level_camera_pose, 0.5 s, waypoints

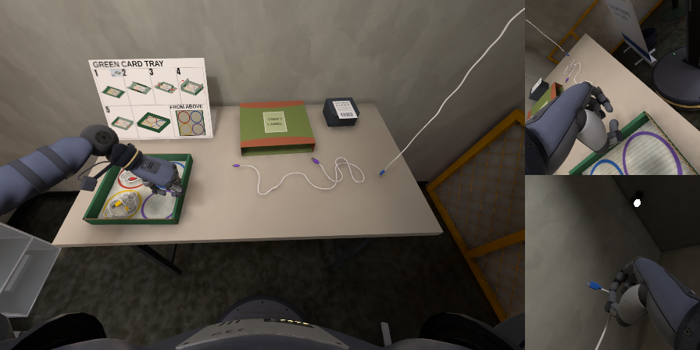R 467 -272 461, 18 22 96, 4 -97 22, 0, tips 17 39 107, 19 51 108, 7 45 65, -10 42 57, -22 41 52. L -272 552 323, 0 100 0, -99 0 15, 6, tips 18 -32 106, 18 -63 108, 6 -44 74, -10 -40 66, -22 -39 59. Base. Head 0 54. Camera 1460, 0 81 58, 100 0 0
R617432365518522596504403522000t500500500i500500500m500500500r500500500l500500500 L432638331500600500401500515006t500500500i500500500m500500500r500500500l500500500 B500500500 E500500

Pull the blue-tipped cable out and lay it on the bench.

R617435365518524595504403524000t501505497i501495497r500499500l501499501 Lm500500499
